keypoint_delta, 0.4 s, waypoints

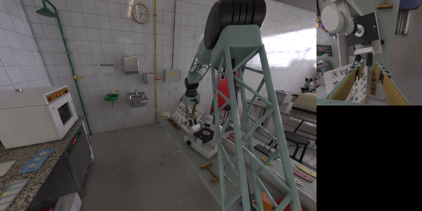R 295 455 862, 14 97 21, -96 19 -23, 41. Base. Camera 713, 0 37 93, 100 0 0

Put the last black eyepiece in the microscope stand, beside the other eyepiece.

R476433462547487520455508496 B500500500
